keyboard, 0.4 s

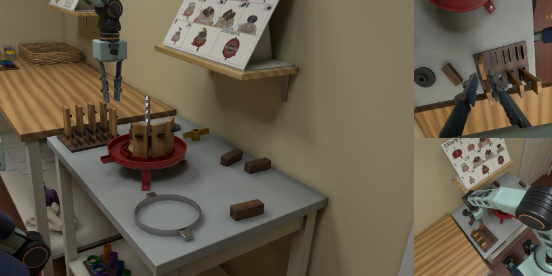R -303 385 1317, 0 100 0, -79 0 -61, 26. Base. Camera 550, 2 37 93, 100 -5 0

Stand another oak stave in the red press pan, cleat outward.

> f32
